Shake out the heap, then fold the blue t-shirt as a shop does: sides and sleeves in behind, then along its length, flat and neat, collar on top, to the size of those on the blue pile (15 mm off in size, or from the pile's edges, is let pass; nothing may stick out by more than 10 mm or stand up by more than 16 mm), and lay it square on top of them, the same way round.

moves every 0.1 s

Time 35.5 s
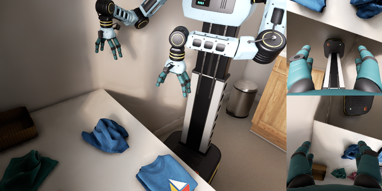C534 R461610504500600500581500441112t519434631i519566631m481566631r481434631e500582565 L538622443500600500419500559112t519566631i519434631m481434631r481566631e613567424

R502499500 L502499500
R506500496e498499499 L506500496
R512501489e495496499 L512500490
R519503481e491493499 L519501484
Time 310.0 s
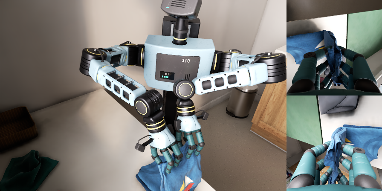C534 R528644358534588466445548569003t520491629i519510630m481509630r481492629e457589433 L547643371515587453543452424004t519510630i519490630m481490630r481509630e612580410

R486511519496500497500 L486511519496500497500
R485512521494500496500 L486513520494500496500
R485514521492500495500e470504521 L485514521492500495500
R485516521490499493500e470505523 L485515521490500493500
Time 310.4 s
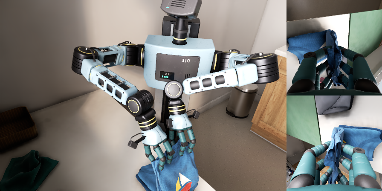C534 R523648364538584461448554566003t520490629i519510630m481509630r481492629e448590439 L542648378519583448541445427004t519510630i519490630m481490630r481509630e605581410

R486517520489499492500e471510523 L485517521489500492500
R487518519488499492500e473512523 L487518519488500492500
R488520518488500492500e475517522 L488520518488500492500
R490521517489500492500 L490521516488500492500
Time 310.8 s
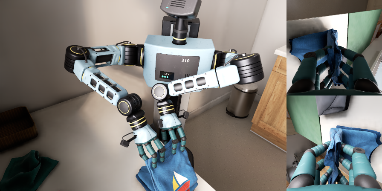C534 R518654370545574450453567557003t520490629i519509630m481509630r481492629e438594447 L537654384526574438535432435004t519510630i519490630m481491630r481509630e592582411

R492522516490500492500 L491522515489500493500
R493522514490500493500 L492522513490501493500
R494522512490499494500i500471481 L493522512491501494500
R495521510492499495500 L494520510492500495500
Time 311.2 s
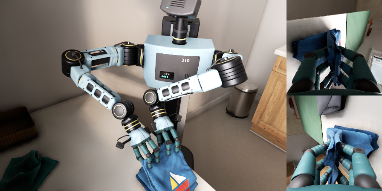C534 R515661374551563442460577549003t520490630i519509630m481509630r481492629e432602453 L534661388532563429528422444004t519511630i519490630m481491630r481509630e580586413

R496519509494499496500 L495519509493500496500
R496516507495500497500 L497516506495500497500
R497513505496500498500 L498514505497500498500
R499510504 L499510504498500499500
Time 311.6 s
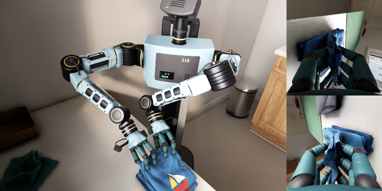C534 R514667376554558439462582544003t520490630i519509630m481509630r481492629e429610457 L532666390534557425525418449004t519511630i519491630m481491630r481509630e574591414

R500506503499500499500 L500507503
R500503502
hold
R501500500499500500500
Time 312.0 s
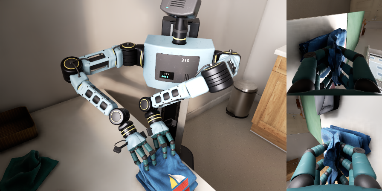C534 R513669377554556438464583543003t520490630i519509629m481509630r481492630e429612458 L532669390535556425525417450004t519511630i519491630m481491630r481509630e572593415

hold
hold
R501499501
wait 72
R502501501 L501501501
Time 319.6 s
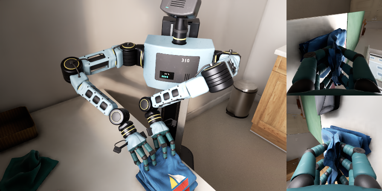C534 R513669377554556438464583543003t520490630i519509629m481509630r481492630e429612458 L532669390535556425525417450004t519511630i519491630m481491630r481509630e572593415

R502502501499500499500 L502503501
R502505501 L502505501499500499500
R501507501 L502507501e498510499
R501508500498500500500 L501508501498500499500e499514498
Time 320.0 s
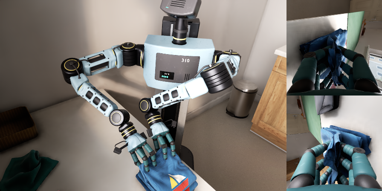C534 R513670377555555437464583542003t520490630i519509629m481509630r481492630e429614458 L532670390535555424524417450004t519511630i519491630m481491630r481509630e572594415

R501508500 L501509501e500517497
R501508501498500499500 L501508501
R501507501 L501507501499500500500
R501506501 L501506501
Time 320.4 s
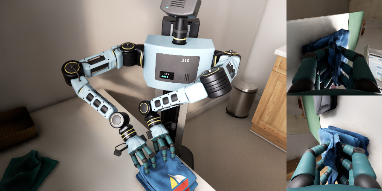C534 R513673377555554436465584541003t520490630i519509629m481509630r481492630e429617459 L532673390536554424524416452004t519511630i519491630m481491630r481509630e572598414

R501504501 L501505501
R501503501
hold
Lt500489495i500517491m500517492r500482491
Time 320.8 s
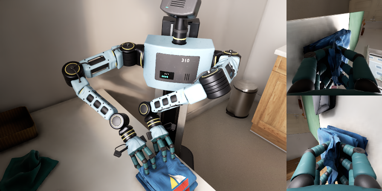C534 R513674377556553436465585541003t520490630i519509630m481509630r481492630e429618459 L532674391536554423524416452004t519511630i519491630m481491630r481510630e571599414

Lt500486493i500520489m500520489r500479489
Lt500484492i500523487m500523487r500476487
Lt500482491i500526485m500525485r500473484
Lt500484492i500524486m500524486r500475486
Lt500490495i500516492m500515492r500484492
Lt500491497i500513494m500513494r500486494
hold
Lt500491496
Li500514494
Lt500490496i500515493m500515493r500484493
hold
Li500514494m500513494r500485493
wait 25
R501497500 L501497500499500499500
R502494500 L502494500
R502489499 L502488499500500500500
R504483498501500501500 L503483497501500501500
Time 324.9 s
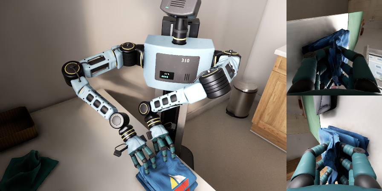C534 R513673377555553436465585541003t520490630i519509629m481509630r481492630e429617459 L532673390536553423523415452004t518511630i519491630m481491630r481510630e572598414

R506476495503500503500 L505476495504500503500
R508471492506500504500 L508472492506500504500
R510467488508500506500 L511467489508500506500
R512464485511500508500 L513464485510500507500
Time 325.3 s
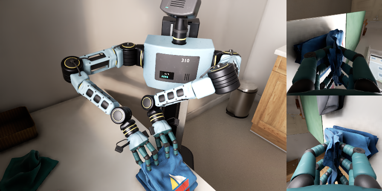C534 R515664374553559439462581545003t520490630i519509630m481509630r481492630e431608455 L534664388534559426526419447004t518511630i519491630m481491630r481510630e579592412

R515462482513500510500 L515462481513499509500
R517462479515500511500 L518462479515499510500t500489495i500516492m500516492r500484492
R520464477517500512500 L520464476516500512500t500487494i500519490m500519490r500480490
R521465476517500511500 L521466475516500512500t500491496i500515493m500514493r500485493
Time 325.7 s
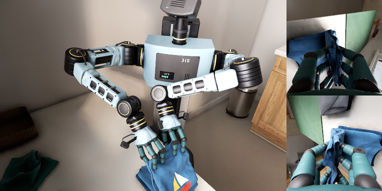C534 R520653367545574450453567558003t520490629i519509630m481509630r481492629e440594445 L539652381526574438535432435004t518510630i519490630m481491630r481509630e596584409

R522468476516500510500 L521469474515500511500
R522472477514500509500 L520472475513500509500
R520477479510500507500 L519477477510500507500
R518480480507500505500 L517481480507500505500
